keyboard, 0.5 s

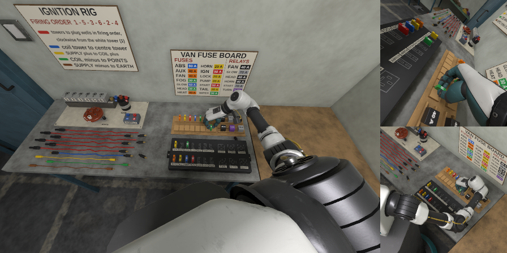R 115 676 470, 0 100 0, -100 0 4, 8, tips 16 35 124, 23 58 125, 6 57 126, -10 41 66, -21 39 60. Base. Head -25 55. Camera 720, 0 82 57, 100 0 0

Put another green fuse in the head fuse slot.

> x8 thumb 3 21 -8 index -2 -8 -4 middle -1 -8 -4 ring 0 0 -3 little 1 0 -3
